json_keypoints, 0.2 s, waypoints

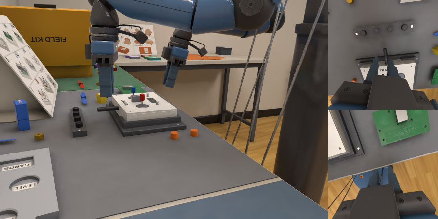R 293 -216 58, 25 0 -97, 0 -100 0, 25. L 512 -17 84, 0 0 -100, -20 -98 0, 25. Base. Camera 543 634 238, -26 -92 -30, -96 26 3
{"right": {"points": [263.7, -216.0, 174.1, 293.1, -193.8, 57.7, 293.2, -238.4, 57.8]}, "left": {"points": [512.1, -16.8, 204.4, 507.9, -38.9, 84.4, 517.0, 5.3, 84.4]}, "base": [0.0, 0.0, 0.000]}

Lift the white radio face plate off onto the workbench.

{"right": {"points": [263.8, -216.0, 174.0, 293.2, -193.8, 57.7, 293.3, -238.4, 57.8]}, "left": {"points": [466.0, -27.3, 207.1, 465.9, -49.8, 87.1, 466.9, -4.7, 87.1]}, "base": [0.0, -0.1, 0.000]}
